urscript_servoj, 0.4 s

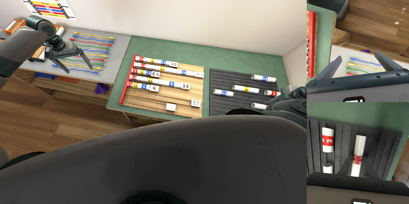R joints 46 100 -104 90 103 -33 -86, 205 -760 835, 0 0 -100, -92 39 0, 42. L joints 62 44 -66 88 70 -92 39, 648 328 948, 0 0 -100, 0 100 0, 128. Torso joints 832. Base. Head -12 68. Camera 110 -14 1532, 37 -8 -93, -21 -98 0
servoj([0.8038, 1.7481, -1.8165, 1.5631, 1.8060, -0.5779, -1.5020]) # right
rq_move(172) # right
servoj([1.0808, 0.7743, -1.1578, 1.5352, 1.2261, -1.6104, 0.6824]) # left
rq_move(0) # left
set_torso([0.832])
set_base([0.000, 0.000, 0.0000])
set_head([-0.2101, 1.1793])

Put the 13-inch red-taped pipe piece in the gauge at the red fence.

servoj([0.8083, 1.7709, -1.7961, 1.5813, 1.7986, -0.6041, -1.4999]) # right
rq_move(212) # right
set_base([0.000, 0.000, -0.0001])
set_head([-0.2073, 1.1793])
